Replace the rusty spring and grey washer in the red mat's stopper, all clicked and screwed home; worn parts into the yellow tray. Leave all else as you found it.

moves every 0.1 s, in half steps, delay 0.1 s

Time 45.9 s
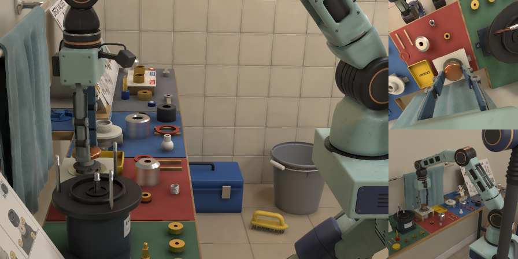C521 R455606499500600500515500401052e537511518

R497496499498390501500
R497494499500390500500
R499494498500392500500
R499494498498390501500
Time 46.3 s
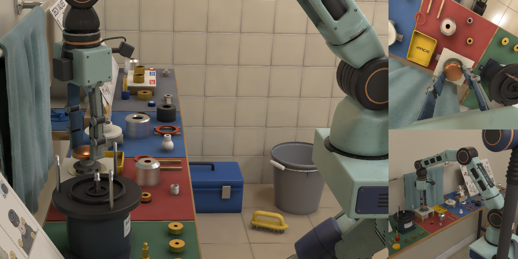C521 R455606499501600501582500443052e535511523

R499494498498392501500
R499494498498394501500
R499494498498394501500
R499496498498392501500e495502515
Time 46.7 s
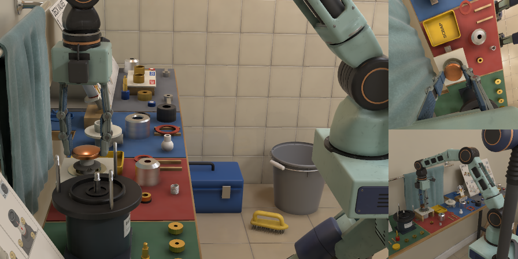C521 R455606499500600500595500531052e534511527

R499496498500392500500
R501496497500400500500
R500502500500440500500
R501502502499480498500
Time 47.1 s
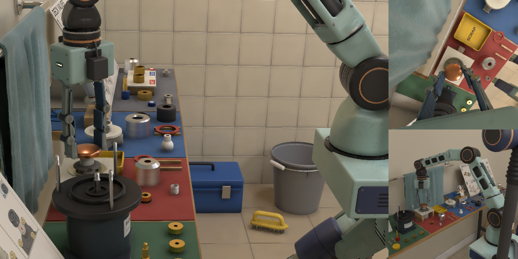C521 R455605499500600500558500582052e533512530

hold
R500500500500500500500
hold
R500498500
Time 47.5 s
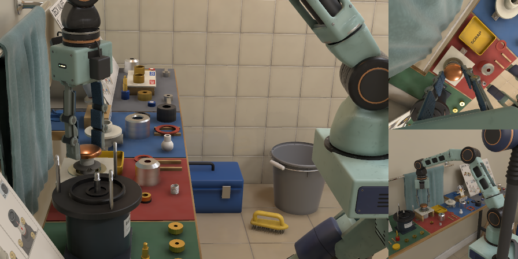C521 R455605499500600500555500584052e533512530

R500486500
R504472500
R523470497500502500500
R542476491500506500500
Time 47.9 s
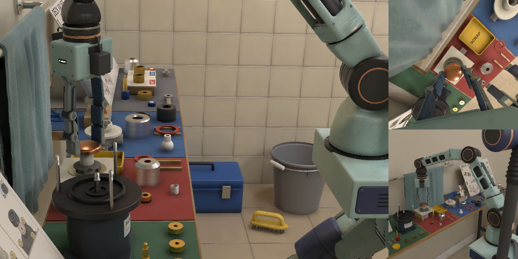C521 R457601498500600500555500583052e536510531

R564484487500516500500
R582492483500528500500
R590496482500534500500
R592498481499534498500
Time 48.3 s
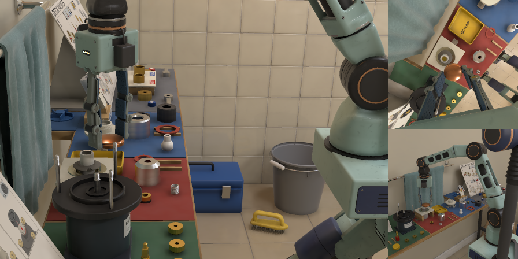C521 R470599495499600500567501574052e550501529

R592506481500536496500
R588518483501534497500
R574540485499534498500
R556562490499534498500
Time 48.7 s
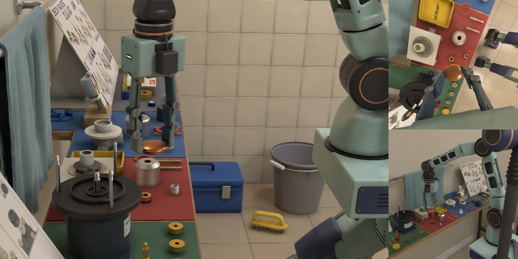C521 R490602491499600500584500554052e562496528

R532580493499534498500
R512586497500530500500
R504578500500518500500
R500562500
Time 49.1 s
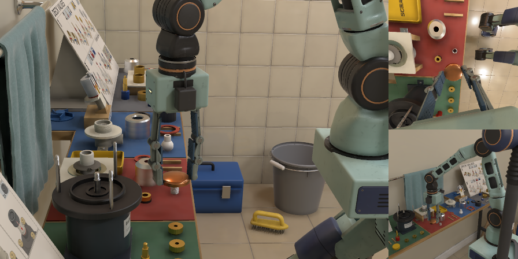C521 R496621490501600500595499533052e556498526

R500544500
R500534500
R501516502
hold
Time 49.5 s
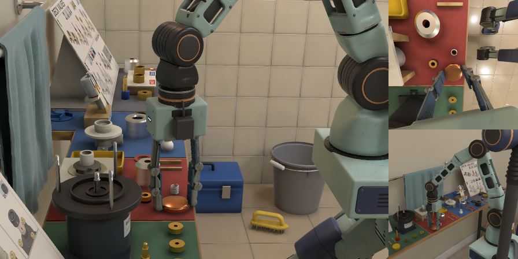C521 R496628490500600500595500532052e552500525

R500504500
hold
R500504500500500500514
hold
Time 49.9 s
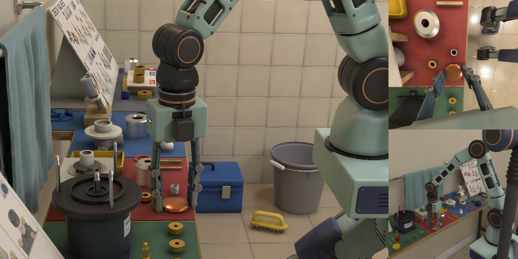C521 R496628490500600500595500532053e552500525

hold
hold
hold
hold
R500486500
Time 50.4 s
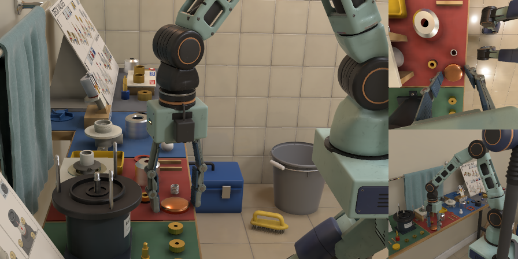C521 R496628490500600500595500532066e552500525

R500466500
R500444500500502500500
R498430501500504500500
R492414501500508500500
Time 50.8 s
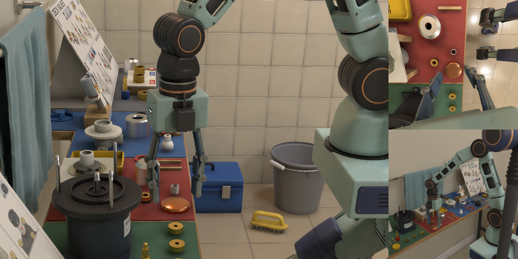C521 R496619490500600500595500532066e559497526

R484410502500512500500
R460422508499512498500
R434442512499512498500
R414470516501512497500
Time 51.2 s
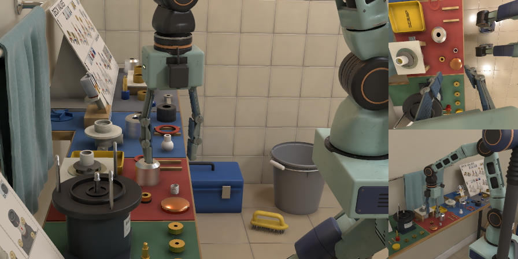C521 R490601491500600499597500524066e561496527

R404488520502512499500
R400500520500514500500
R404504518501514502500
R412508517501510502500
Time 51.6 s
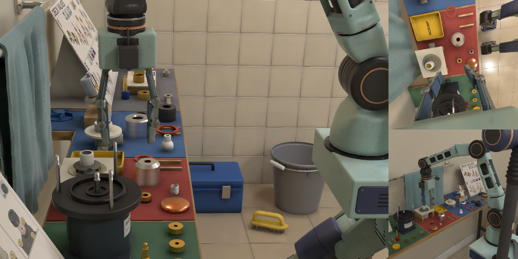C521 R469598496501600500599499514066e545504527

R426512514501508502500
R449522513501506502500
R474532504499504503500
R492540501
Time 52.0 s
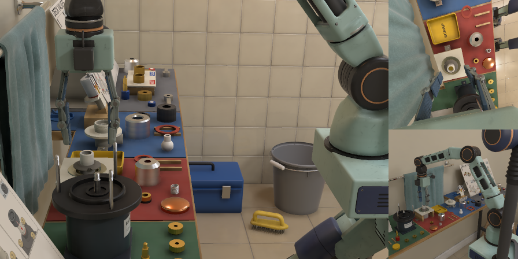C521 R455602499501600500600499508066e535511526

R498546501
R500542500
R500534500
R500518500
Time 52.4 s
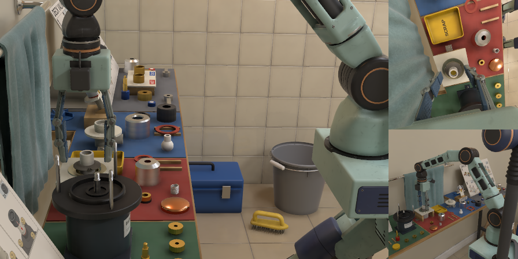C521 R455611499500600500600500508067e533513526

hold
hold
R500500500500500500468
R500500500
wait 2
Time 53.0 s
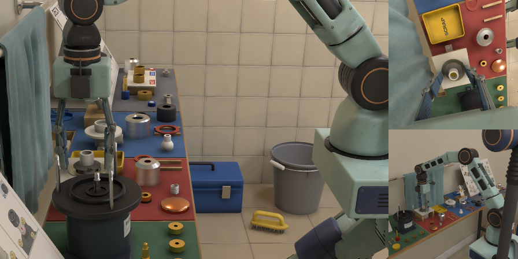C521 R455613499500600500600500508067e533513526

hold
hold
hold
hold
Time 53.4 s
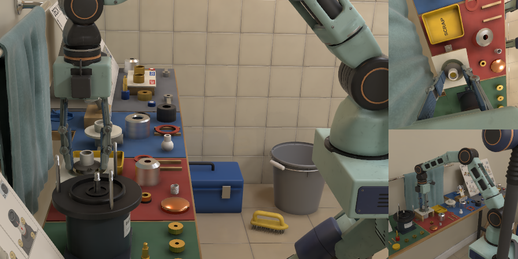C521 R455613499500600500600500508049e533513526

hold
hold
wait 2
R498486501
R498470501
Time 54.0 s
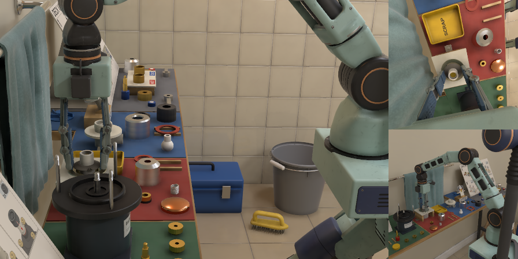C521 R455613499500600500600500508049e533513526

R500458500
R500460500
R499460509
R499464524
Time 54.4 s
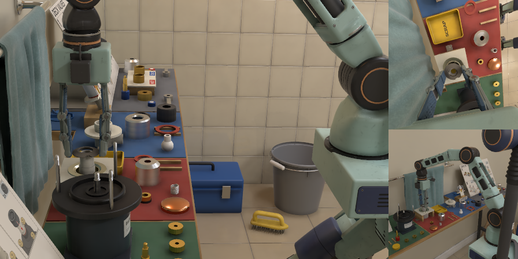C521 R455604499500600500600500508049e535511527

R496472554
R496484580
R496494599
R495504602
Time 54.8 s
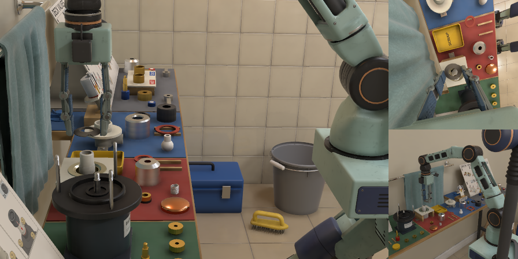C521 R454599512500600500600500508049e538509533

R494528596
R495552582
R498578553
R500588526
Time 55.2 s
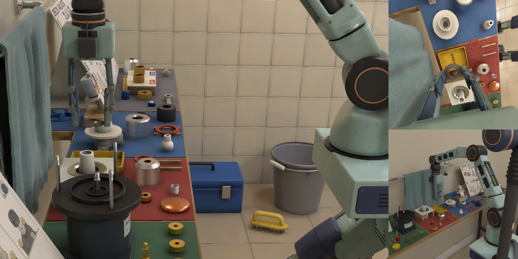C521 R453607532500600499600500508049e536511540

R501584508
R499568503
R500552500
R502536499
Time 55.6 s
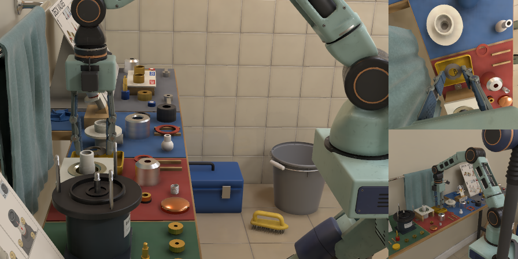C521 R453623534500600500600500508049e531515541

R500518500
hold
hold
R500500500500500500510
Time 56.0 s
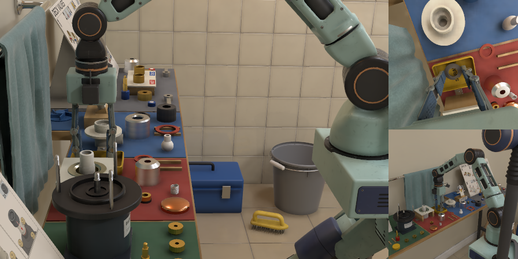C521 R453627534500600500600500508049e530516541

R500500500500500500507
hold
hold
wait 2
R499484498
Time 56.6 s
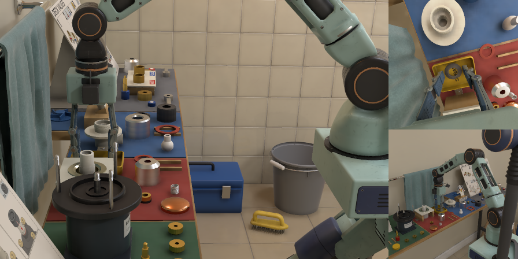C521 R453627534500600500600500508056e530516541

R499466498500502500500
R500450500500512500500
R500442500500526500500
R501432497500544500500
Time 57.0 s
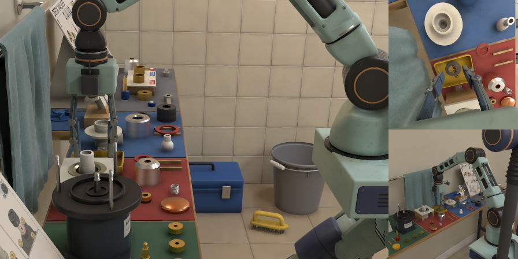C521 R453619533500600500600500501056e534512540

R501430493500560500490
R500432480500568500500
R501442465499568498500
R501456450501568497500
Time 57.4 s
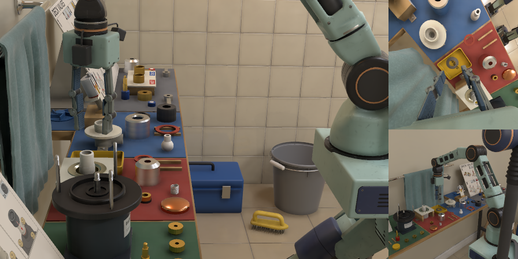C521 R453604530499600500591501458046e538508535

R503472438501568497500
R504486431500570500500
R503496429500568500500
R502500428500568500500
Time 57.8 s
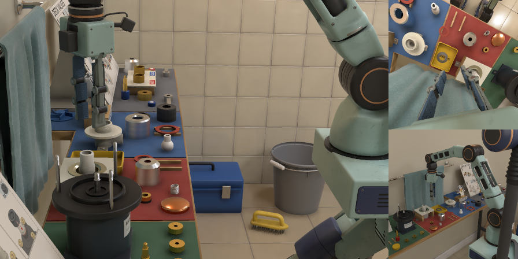C521 R454599517500600500557500418046e538508526

R502504428500566500500
R505508433500558500500
R503516445500546500500
R501528467500526500500
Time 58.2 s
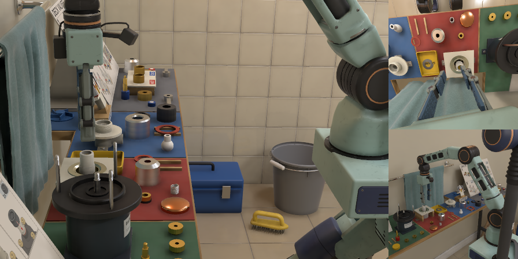C521 R454600502500600500515500401046e538510519

R501536487
R501538497498500501500
R499532498498500501460
R500516500500500500460
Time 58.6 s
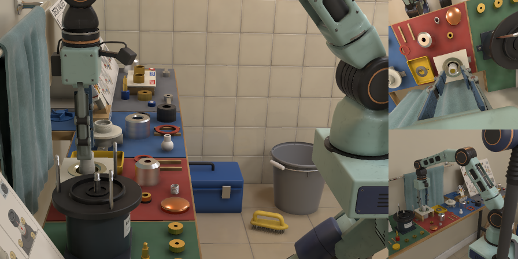C521 R455607498500600500508500400046e536511518

R500504500500500500460
R500500500500500500466
hold
hold
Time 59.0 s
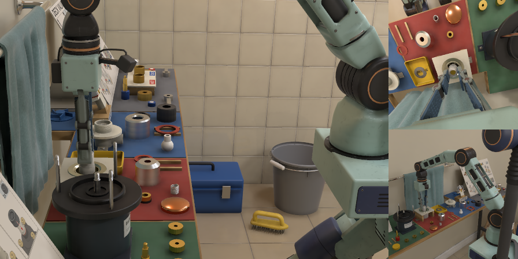C521 R454609499500600500507500400024e536511517

hold
hold
R501484497
R501466497
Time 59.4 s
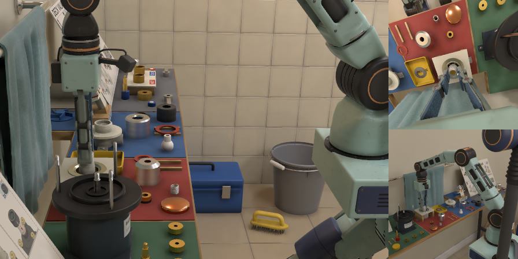C521 R454609499501600500507500400024e536511518

R501444497
R503448503
R518452512
R540456523
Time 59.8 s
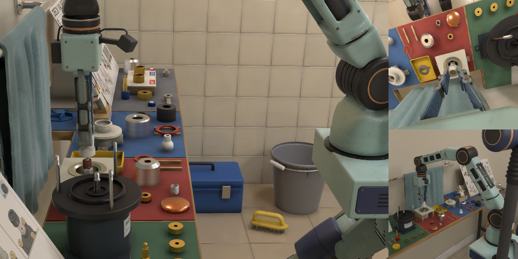C521 R456597499500600500508500400024e540508519

R564470534
R581486544
R587494548
R589498547
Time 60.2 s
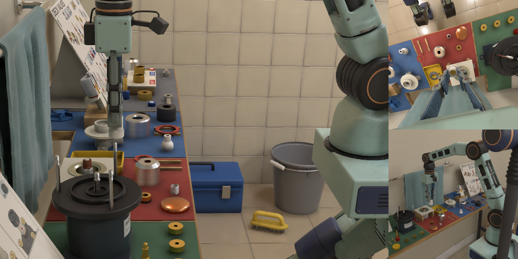C521 R475593509499600500508500400024e556498524

R586504546
R584514545
R573536541
R556560531
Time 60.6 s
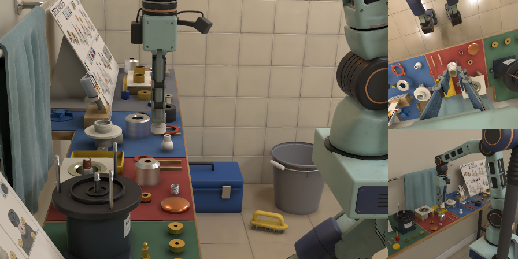C521 R491597518499600500508500400024e571493528

R534582518
R516588506
R505580502500500500500
R500564500
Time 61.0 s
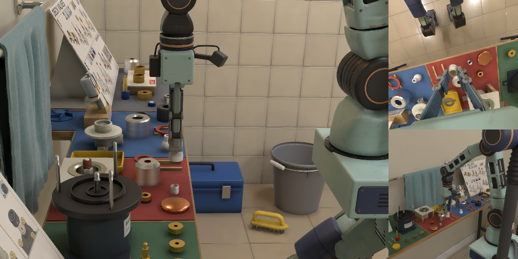C521 R495615520501600500508500400024e567494528

R500548500
R500532500
R500516500
R500506500
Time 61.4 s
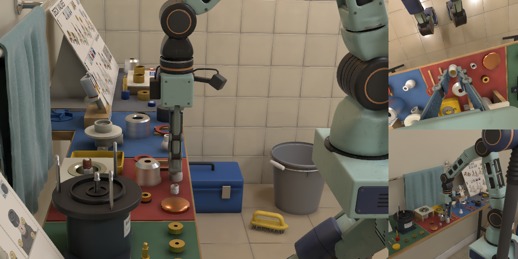C521 R495622520500600500508500400024e562496527

hold
hold
R500506500500500500521
hold
hold
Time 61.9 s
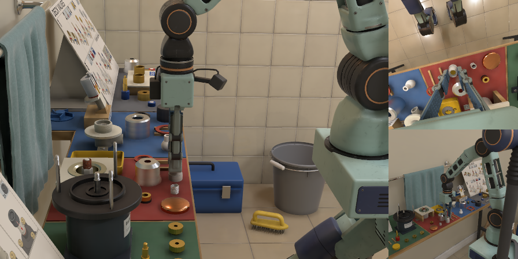C521 R495623520500600500508500400034e562496527

hold
hold
hold
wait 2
R500484500
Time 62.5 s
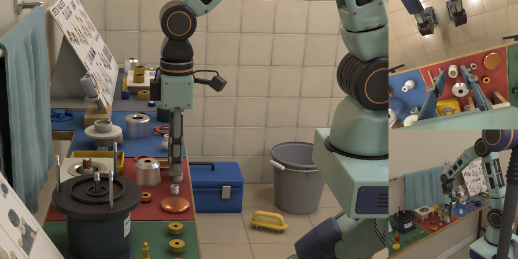C521 R495623520500600500508500400045e562496527

R500466500
R500446500
R495432498500500500491
R484424492
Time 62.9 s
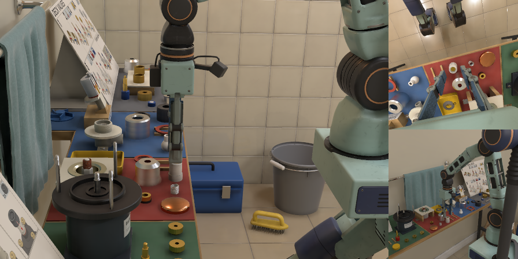C521 R495612520500600500508500400045e568494528

R466424482
R441442468
R425468460
R414488455
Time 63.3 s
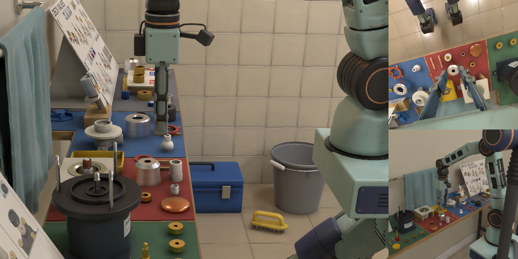C521 R481599513500600500508500400036e564495526

R411498453
R414504454
R416506455
R422516459
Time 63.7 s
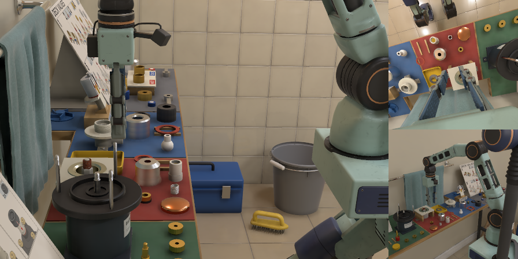C521 R465599504501600500507500400036e546503521

R433530463
R456544477
R481548491
R495544498
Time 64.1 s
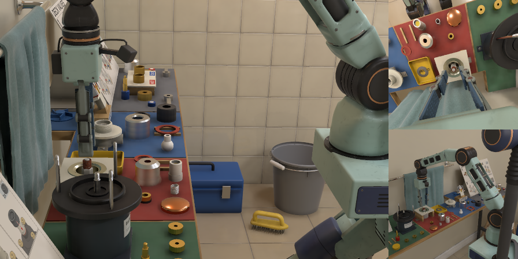C521 R454607499501600500507500400036e536511518

R500534500
R503518501
hold
R500500500
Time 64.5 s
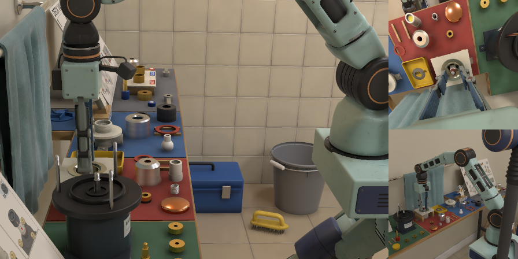C521 R455612499500600500507500400036e535512518

R500498500500500500464
hold
R500500500
hold
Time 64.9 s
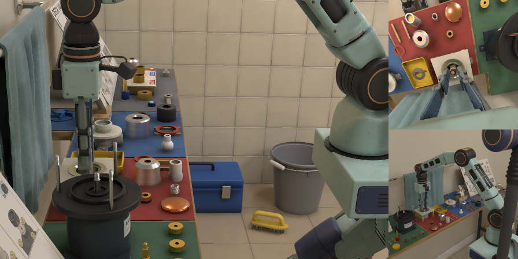C521 R455612499500600500507500400016e535512518

hold
hold
hold
hold
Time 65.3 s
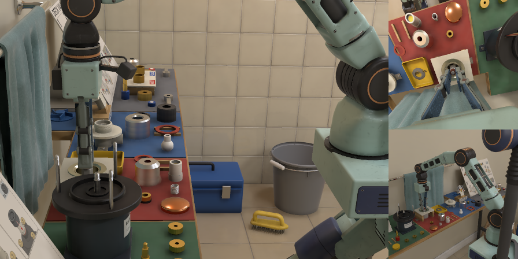C521 R455612499500600500507500400015e535512518

R500486500
R500470500
R501456502
R502452510
